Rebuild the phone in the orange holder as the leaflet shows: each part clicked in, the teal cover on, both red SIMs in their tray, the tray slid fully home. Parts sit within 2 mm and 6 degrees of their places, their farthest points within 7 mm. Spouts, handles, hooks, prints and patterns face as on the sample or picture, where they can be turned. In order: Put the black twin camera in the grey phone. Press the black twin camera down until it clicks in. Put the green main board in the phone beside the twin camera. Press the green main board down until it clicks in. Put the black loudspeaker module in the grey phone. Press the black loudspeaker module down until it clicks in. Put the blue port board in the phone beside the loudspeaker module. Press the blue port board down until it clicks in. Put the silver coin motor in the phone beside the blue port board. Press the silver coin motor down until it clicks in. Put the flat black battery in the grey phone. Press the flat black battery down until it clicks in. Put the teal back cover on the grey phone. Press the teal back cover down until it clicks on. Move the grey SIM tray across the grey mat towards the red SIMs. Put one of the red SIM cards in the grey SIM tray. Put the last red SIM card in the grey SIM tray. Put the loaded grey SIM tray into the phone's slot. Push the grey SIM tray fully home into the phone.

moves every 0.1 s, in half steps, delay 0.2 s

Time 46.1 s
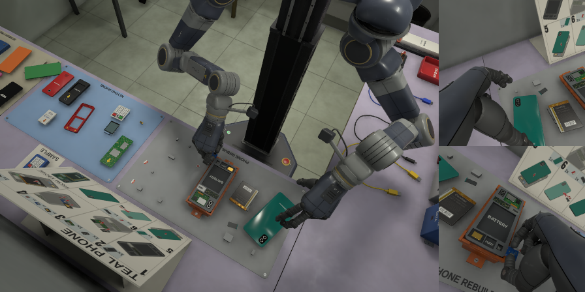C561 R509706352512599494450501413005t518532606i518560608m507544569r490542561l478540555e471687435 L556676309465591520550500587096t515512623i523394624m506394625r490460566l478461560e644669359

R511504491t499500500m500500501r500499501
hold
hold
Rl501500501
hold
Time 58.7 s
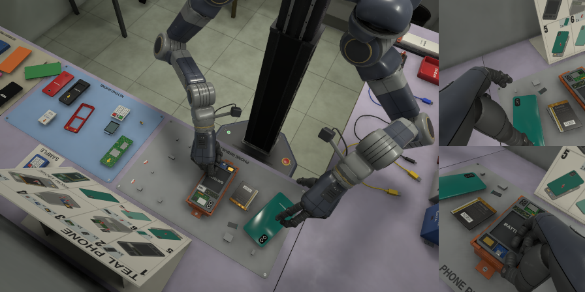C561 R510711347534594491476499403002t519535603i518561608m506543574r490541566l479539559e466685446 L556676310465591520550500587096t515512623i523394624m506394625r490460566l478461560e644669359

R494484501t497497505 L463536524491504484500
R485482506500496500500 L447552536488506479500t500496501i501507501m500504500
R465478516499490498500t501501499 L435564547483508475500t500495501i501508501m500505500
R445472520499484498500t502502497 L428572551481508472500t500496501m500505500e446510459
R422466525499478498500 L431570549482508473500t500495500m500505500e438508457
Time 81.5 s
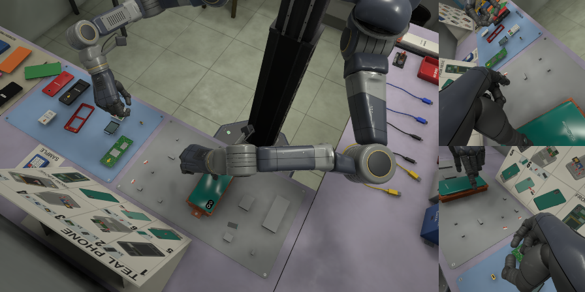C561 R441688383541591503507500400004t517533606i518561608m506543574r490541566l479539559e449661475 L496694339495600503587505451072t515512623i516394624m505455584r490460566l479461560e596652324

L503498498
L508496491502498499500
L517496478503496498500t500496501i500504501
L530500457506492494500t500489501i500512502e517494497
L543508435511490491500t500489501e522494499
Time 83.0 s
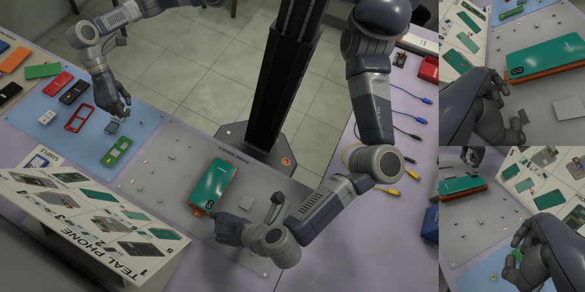C561 R441688383541591503507500400004t517533606i518561608m506543574r490541566l479539559e449661475 L520708302507596526596501471023t517479607i516427608m506456574r490460566l479461559e601652325

hold
Lt500498499i500503499m499500500r500500499l500500499
Li500500501r500500499l501500500
L502504503t500498499i500503499m500500499l500500499
L502514508t501500501i500499501l500500501
L504526514r500500501
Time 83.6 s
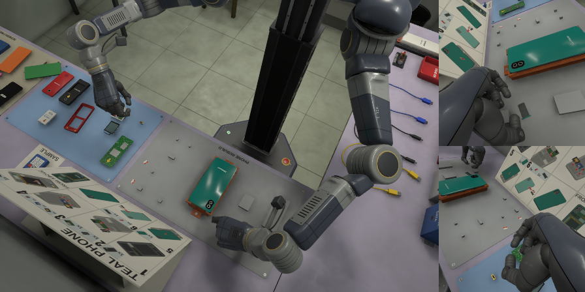C561 R441688383541591503507500400004t517533606i518561608m506543574r490541566l479539559e449661475 L521710301508596526596500472017t516476606i517432607m506457574r490460566l479461559e600653325

L505532516t500501501m500500501
L504532511500498500500
L504526507l500500499
L503516505
L502508503
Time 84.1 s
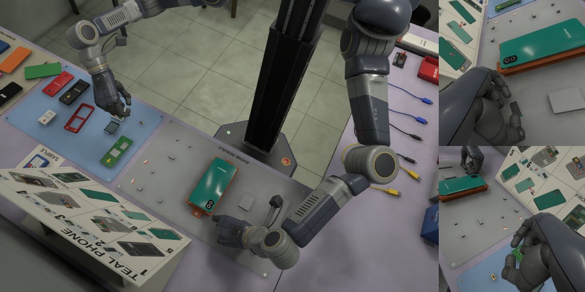C561 R441688383541591503507500400004t517533606i518561608m506543574r490541566l479539559e449661475 L521716303507596526596500473017t517476607i517431608m506457574r490460566l479461560e601657327

Lt500496500i500504500
Lt500495500i500505500
Li500505500
Lt500498500
Lt500499499i500502499m500500499r500500499
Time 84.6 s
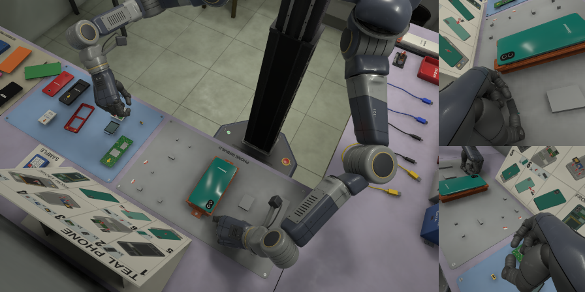C561 R441688383541591503507500400004t517533606i518561608m506543574r490541566l479539559e449661475 L522719304507596526596500473014t517474606i517434608m506457575r490460566l478461559e601658328

Lm500500497r500500497l501499498
hold
Lm500500497r500500497l501500497
Lm500500497r500500497l500500498
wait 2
L501498502m500500499r500499499l500500499
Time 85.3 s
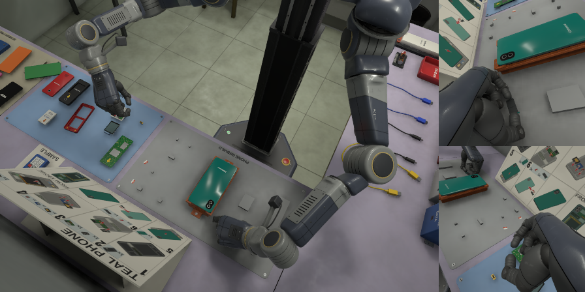C561 R441688383541591503507500400004t517533606i518561608m506543574r490541566l479539559e449661475 L521719304507596526596500473014t517474606i517434608m506457570r490460563l479460556e601658328

L501492502500498500500t499500500
L495474507500488500500e519490496
L488454511500476500500m500500501r500500501l500500501
L481440518500462500500t500499500
L475438524501450502500
L469452527501442502500
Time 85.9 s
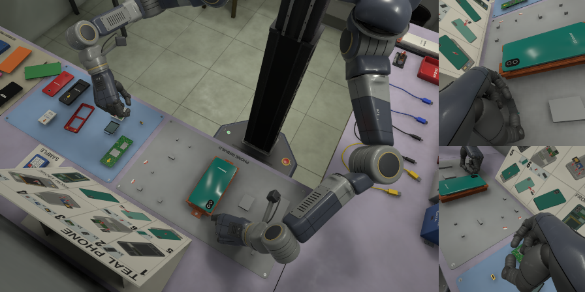C561 R441688383541591503507500400004t517533606i518561608m506543574r490541566l479539559e449661475 L520714305505596527598500482014t517474606i517434608m506457569r490459561l478460555e605656327

L466468529500436500500e533488502
L464484533500434500500e519490501
L462494534501434502500e500520512
L462498534501432502500t500499499m500500501e481538516
L461498532500432500500
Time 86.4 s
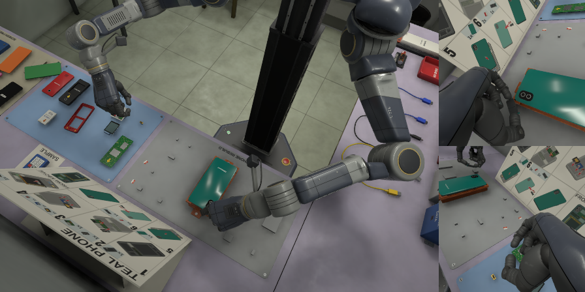C561 R441688383541591503507500400004t517533606i518561608m506543574r490541566l479539559e449661475 L511703312491596525594500535014t517474607i517434608m506457570r490459562l478460556e615654328

L463498531500432500500
L463498531501432502500
L463498531498432501500
L462500529498432501500e403520512
L463500531500432500500e394508513
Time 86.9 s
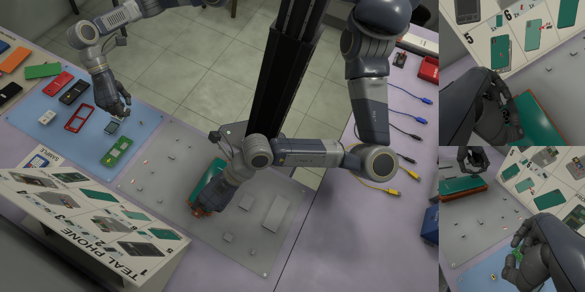C561 R441688383541591503507500400004t517533606i518561608m506543574r490541566l479539559e449661475 L499703320477596516555500583014t517474607i517434608m506457570r490459562l478460556e605665332

L463500531500432500500e387502520
L461500532500432500500e383496529
L461504532500434500500e383490538
L461518532500434500500e389488548
L463534531500436500500e395486559
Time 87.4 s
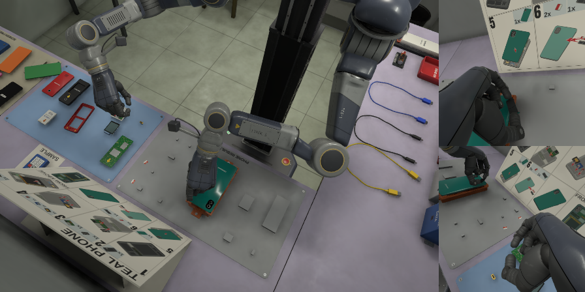C561 R441688383541591503507500400004t517533606i518561608m506543574r490541566l479539559e449661475 L488703328472596499495500600014t517474607i517434608m506457570r490459562l478460556e576668338

L466550529500442500500
L471556526498452501500
L483550519498468501500
L493536511500480500500
L498520504
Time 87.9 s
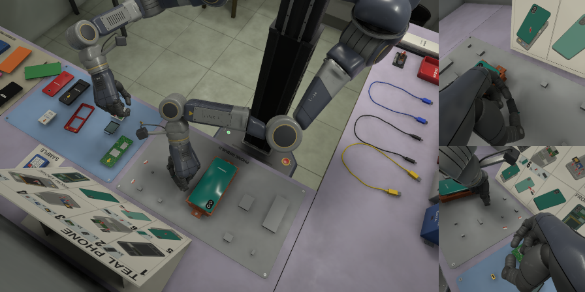C561 R441688383541591503507500400004t517533606i518561608m506543574r490541566l479539559e449661475 L478713335477596484443500582014t517474607i517434608m506457571r490459562l478460556e550665353

hold
L502500499i500501500
Lt500501500i500499500
Lt500503500i500498500
Li500498500
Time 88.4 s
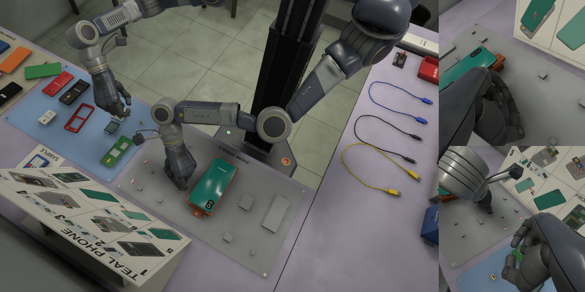C561 R441688383541591503507500400004t517533606i518561608m506543574r490541566l479539559e449661475 L476718336479596482436500577014t517474606i517434608m506457571r490459562l478460556e546664358

hold
hold
hold
R503504489501504502500 L503496501
R504512475501510502500 L503490501
R505522453500518500500 L506484499t500499500i500499500m500500501r500500502l500500501
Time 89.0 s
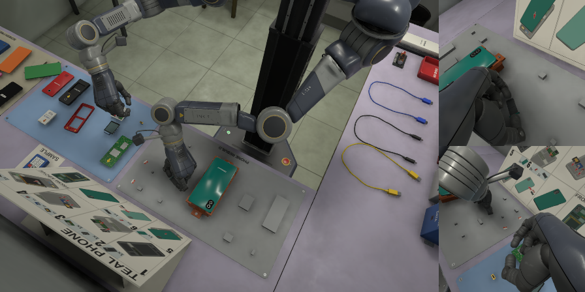C561 R441688383541591503507500400004t517533606i518561608m506543574r490541566l479539559e449661475 L476718336479596482436500577018t517477606i517432608m506457571r490459562l478460556e546664358

R504530431498526501500t500498500i499501500 L512480497500506500500m500500503l500500502
R504540412499532503500e494516457 L525466492499516503500r500500502l501501502
R506546402499536503500e491514449 L539450487499524503500r500500502l501501502
R507548397499538503500e491516441 L559442478499536503500m500500501e579516438
R508546398499538503500 L573444474499546503500r500500502l500500501e605518434
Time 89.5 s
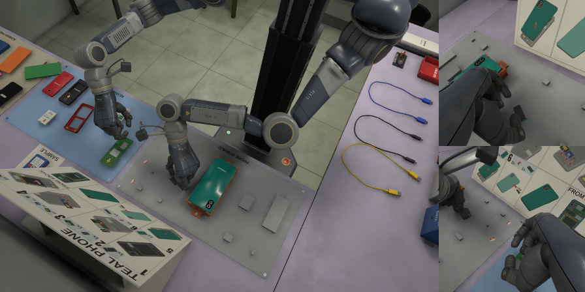C561 R441697365540592494485500401006t517532606i518562608m506543574r490541566l479539559e448664468 L479712335477596484442500582017t517476606i517431608m506457573r490459564l479461558e551665354

R507540408499534503500 L584454470499554503500e628520442
R506536423499530503500 L590464468498560504500e646518457
R503526445499522503500 L592472467498562504500e659526484
R503514466498514501500 L590476468500562504500e657542524
R503506485 L592478467502562503500e646552561
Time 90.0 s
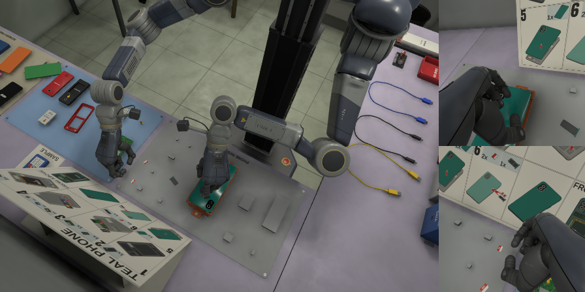C561 R442708340535592483456500410006t517532606i518562608m506543574r490541566l479539559e447667452 L500700327469595496487500599017t517476606i517431608m506457574r490459566l479461559e582670339

L595476464500562504500e632538572
L595476461500562504500
L595478461500564504500
L595478461502564503500
R500498500 L595478461504564502500
